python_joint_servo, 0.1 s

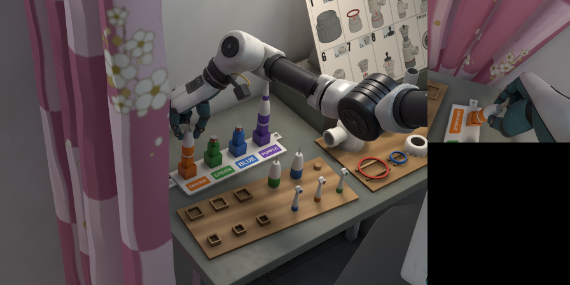R joints 47 20 35 -131 68 109, 630 -253 929, 2 1 -100, 70 71 3, 9, tips 16 29 125, 16 61 126, 7 45 69, -10 41 62, -22 41 56. Torso joints 444. Base. Camera -25 711 1930, 39 -64 -66, -84 -55 4
arm.servo_j([0.824, 0.348, 0.616, -2.279, 1.184, 1.904])
arm.gripper.move(0.009)
arm.move_thumb(0.016, 0.029, 0.125)
arm.move_index(0.016, 0.061, 0.126)
arm.move_middle(0.007, 0.045, 0.069)
arm.move_ring(-0.010, 0.041, 0.062)
arm.move_little(-0.022, 0.041, 0.056)
torso.move(0.444)
base.move(0.000, 0.000, 0.000)

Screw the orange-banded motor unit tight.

arm.servo_j([0.822, 0.348, 0.619, -2.280, 1.185, 1.907])
arm.gripper.move(0.012)
arm.move_thumb(0.018, 0.026, 0.125)
arm.move_index(0.015, 0.065, 0.126)
arm.move_middle(0.007, 0.045, 0.068)
arm.move_little(-0.022, 0.041, 0.055)
